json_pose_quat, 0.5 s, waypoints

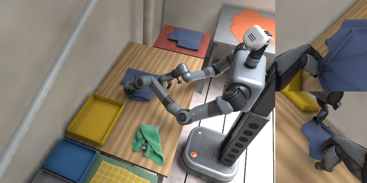R 520 -11 40, 3 0 -100, 99 17 3, 42, tips 16 18 124, 26 76 125, 6 76 125, -15 76 121. L 732 132 33, 7 0 -100, -99 12 -7, 0, tips 17 -38 123, 24 -55 124, 6 -54 125, -13 -48 121. Base. Camera 263 1069 1234, 26 -60 -75, -92 -40 0
{"right": {"position": [0.520, -0.011, 0.040], "rotation": [0.010, 0.645, 0.764, 0.011], "gripper": 0.042, "thumb": [0.016, 0.018, 0.124], "index": [0.026, 0.076, 0.125], "middle": [0.006, 0.076, 0.125], "ring": [-0.015, 0.076, 0.121]}, "left": {"position": [0.732, 0.132, 0.033], "rotation": [0.024, -0.665, 0.746, -0.023], "gripper": 0.000, "thumb": [0.017, -0.038, 0.123], "index": [0.024, -0.055, 0.124], "middle": [0.006, -0.054, 0.125], "ring": [-0.013, -0.048, 0.121]}, "base": [0.000, 0.000, 0.000]}

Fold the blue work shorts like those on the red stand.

{"right": {"position": [0.525, -0.005, 0.039], "rotation": [0.013, 0.623, 0.782, 0.019], "gripper": 0.036, "thumb": [0.017, 0.020, 0.123], "index": [0.026, 0.074, 0.125], "middle": [0.006, 0.074, 0.125], "ring": [-0.015, 0.074, 0.121]}, "left": {"thumb": [0.022, -0.075, 0.103], "index": [0.022, -0.034, 0.114], "middle": [0.006, -0.040, 0.118]}}
